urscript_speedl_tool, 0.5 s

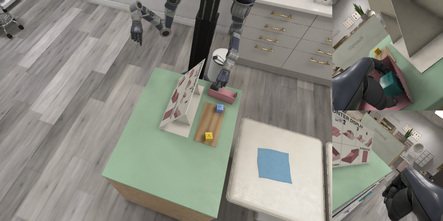R -156 993 1118, 3 91 -42, 6 -42 -90, 0, tips 21 44 81, 18 48 125, 6 43 74, -10 41 66, -23 39 60. L 366 1177 893, -17 93 -34, 41 38 83, 54, tips 15 -11 124, 24 -80 125, 6 -80 125, -10 -41 57, -22 -41 52. Base. Camera 1209, 1 86 52, 100 -2 0

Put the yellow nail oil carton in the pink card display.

speedl(in_tool([0.000, 0.000, 0.000, 0.00, 0.00, 0.00]), a=5) # right
rq_move(255) # right
set_thumb([0.000, 0.000, 0.000]) # right
set_index([0.000, 0.000, 0.000]) # right
set_middle([0.000, 0.000, 0.000]) # right
set_ring([0.000, 0.000, 0.000]) # right
set_little([0.000, 0.000, 0.000]) # right
speedl(in_tool([0.001, -0.011, -0.025, 0.00, 0.00, 0.00]), a=5) # left
rq_move(99) # left
set_thumb([0.000, -0.002, 0.000]) # left
set_index([0.000, 0.000, 0.000]) # left
set_middle([0.000, 0.000, 0.000]) # left
set_ring([0.000, 0.000, 0.007]) # left
set_little([0.001, 0.002, 0.008]) # left
set_base([0.000, 0.000, 0.000])
